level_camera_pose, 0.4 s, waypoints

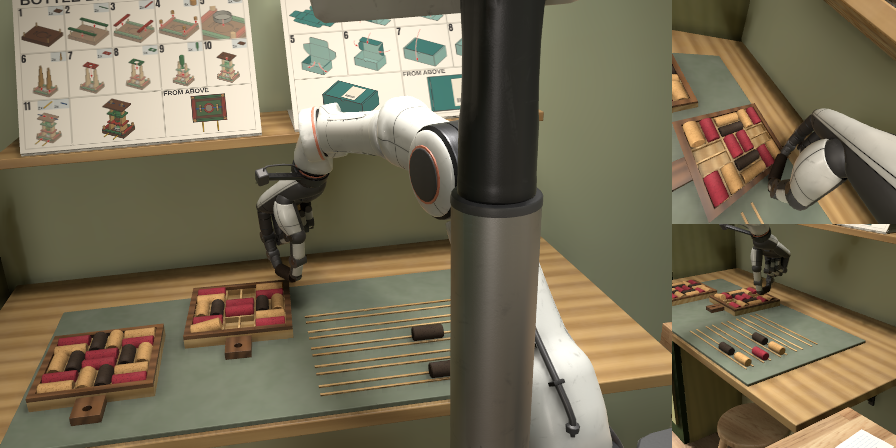R -123 534 1173, 2 100 -8, -56 8 82, 28, tips 21 34 177, 22 101 178, 9 64 89, -15 61 80, -31 60 72. Base. Camera 629, -2 36 93, 100 6 0
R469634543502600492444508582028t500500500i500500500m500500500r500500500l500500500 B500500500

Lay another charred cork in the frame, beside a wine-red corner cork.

R452634546501600492472508596012t501508499i501492499r500501500l501500500
